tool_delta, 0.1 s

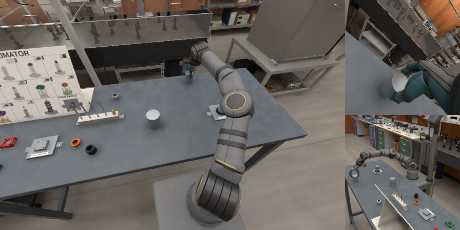R 100 485 703, 0 100 0, -6 0 100, 43, tips 13 9 105, 21 65 106, 5 64 105. Base. Camera 541, 0 78 63, 100 0 0

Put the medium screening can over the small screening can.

R500500488500500500485t502531493i498484497m500483495 B500500500
